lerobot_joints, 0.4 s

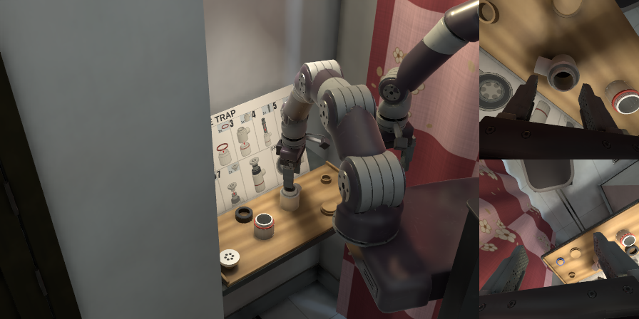R joints -47 13 18 116 0 32 47, 283 49 332, 0 0 -100, 0 100 0, 94. L joints 0 64 22 58 0 35 57, 555 190 118, 1 0 -100, -84 54 -1, 60. Torso joints 871. Base. Camera -700 585 1182, 78 -15 -61, -21 -98 -2
{"right_j1.pos": -47.0, "right_j2.pos": 13.5, "right_j3.pos": 18.1, "right_j4.pos": 116.0, "right_j5.pos": -0.1, "right_j6.pos": 32.5, "right_j7.pos": 47.0, "right_grip.pos": 100, "left_j1.pos": 0.0, "left_j2.pos": 64.1, "left_j3.pos": 21.9, "left_j4.pos": 58.0, "left_j5.pos": -0.1, "left_j6.pos": 35.3, "left_j7.pos": 57.2, "left_grip.pos": 64, "t1.pos": 871.4, "forward.pos": 0.0, "left.pos": 0.0, "turn_left.pos": 0.0}

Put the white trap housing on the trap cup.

{"right_j1.pos": -47.0, "right_j2.pos": 13.5, "right_j3.pos": 18.1, "right_j4.pos": 116.0, "right_j5.pos": -0.1, "right_j6.pos": 32.4, "right_j7.pos": 47.1, "right_grip.pos": 100, "left_j1.pos": 0.7, "left_j2.pos": 63.8, "left_j3.pos": 22.4, "left_j4.pos": 58.6, "left_j5.pos": 0.4, "left_j6.pos": 34.8, "left_j7.pos": 59.0, "left_grip.pos": 64, "t1.pos": 871.4, "forward.pos": 0.0, "left.pos": 0.1, "turn_left.pos": 0.0}
